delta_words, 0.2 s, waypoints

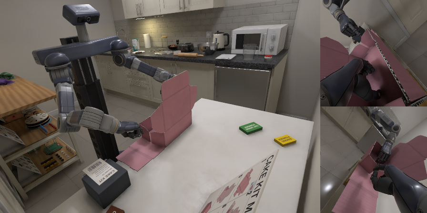R -166 480 637, 19 98 1, 66 -14 74, 0, tips 33 78 94, 29 110 121, 5 40 64, -9 38 59, -22 37 54. L 20 528 815, 20 97 -17, 60 2 80, 59, tips 14 -11 124, 20 -84 125, 4 -85 125, -12 -86 121, -27 -88 109. Base. Camera 546, -5 45 89, 99 11 0

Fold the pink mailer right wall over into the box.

R right 1 down 1 near 1t500499500i501500500m500500500r500500500l500500500 L right 2 down 8 away 1 tipaway 1 open 2t501502500i501500501m500500500r500500500l500499500 B500500500
